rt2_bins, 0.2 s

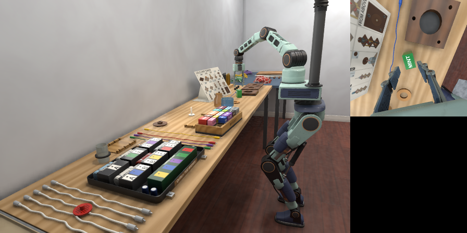R 477 -460 881, 0 1 -100, -90 -44 0, 58. Base. Camera -2 1692 1235, 45 -85 -28, -89 -45 -7

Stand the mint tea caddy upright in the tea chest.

0 128 126 125 127 128 127 147 128 128 128
